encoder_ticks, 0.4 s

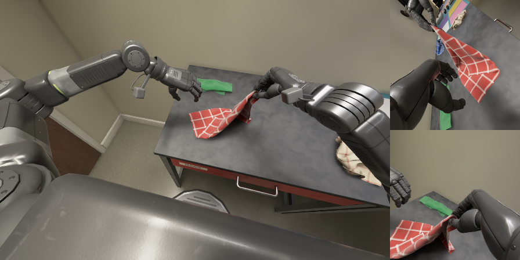R joints 46 47 -41 134 39 -65 59, 441 -87 1077, 27 44 -85, 90 21 39, 0, tips 14 38 125, 17 50 125, 4 50 127, -13 47 122, -28 49 109. L joints 66 57 -67 112 95 -53 -40, 440 141 994, 23 -10 -97, -12 98 -13, 52, tips 15 -13 124, 21 -80 125, 4 -80 125, -13 -81 122, -28 -82 109. Torso joints 332. Base. Head 14 58. Camera 66 17 1408, 50 13 -86, 24 -97 0
2573,2588,1579,3569,2495,1305,2718,0,14,38,125,17,50,125,4,50,127,-13,47,122,-28,49,109,2802,2698,1290,3322,3124,1442,1595,52,15,-13,124,21,-80,125,4,-80,125,-13,-81,122,-28,-82,109,332,0,0,2048,2203,2706

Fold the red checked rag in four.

2634,2560,1593,3557,2518,1288,2703,0,18,61,116,19,37,120,5,41,122,-13,48,122,-28,50,109,2835,2660,1277,3282,3130,1425,1694,53,15,-13,124,21,-80,125,5,-80,126,-13,-81,122,-28,-83,109,334,0,0,2048,2203,2706
